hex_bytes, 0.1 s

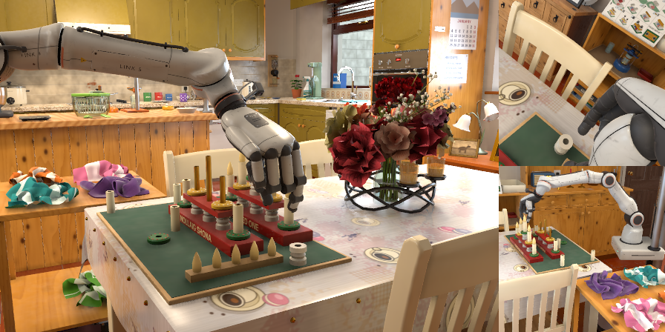R 57 231 906, 13 99 11, 66 -1 -75, 27, tips 21 33 177, 21 101 178, 9 62 105, -14 57 94, -30 56 84. Camera 1136, 0 18 98, 100 1 0

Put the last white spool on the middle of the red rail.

7F387D8B37FA84187CCD48017F2800800800800800800800800800800800800800
